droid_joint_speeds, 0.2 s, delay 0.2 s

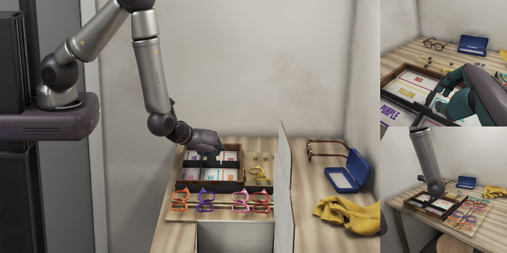R joints 23 50 -1 120 -66 -53 55, 496 4 84, 11 58 -80, 99 4 16, 14, tips 15 32 124, 24 61 125, 6 61 125, -10 41 60, -22 40 54. Torso joints 725. Base. Camera 469 -1728 731, -1 95 -31, 100 1 -1

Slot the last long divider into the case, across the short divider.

[-0.03, 0.16, -0.16, -0.68, -0.88, -0.33, -0.02, 0.86, 0.000, 0.000, 0.000, 0.000, 0.000, 0.000, 0.000, 0.000, 0.000, 0.001, -0.001, 0.006, 0.000, -0.001, 0.007, 0.000, 0.000, 0.000, 0.00]
